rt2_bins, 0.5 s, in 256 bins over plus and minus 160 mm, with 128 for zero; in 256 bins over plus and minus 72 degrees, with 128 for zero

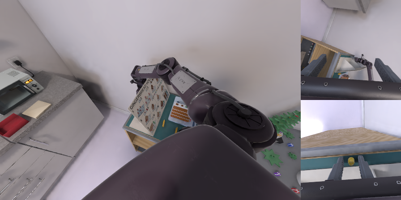R 605 -342 28, 0 -1 -100, 49 -87 0, 33. L 262 440 365, 66 -56 -50, 45 -23 86, 110. Base. Head -38 52. Camera 114 -45 714, 48 -38 -79, -61 -79 0

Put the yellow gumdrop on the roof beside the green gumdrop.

0 128 128 128 129 128 128 255 128 128 128 128 128 128 0 128 128 128 128 128
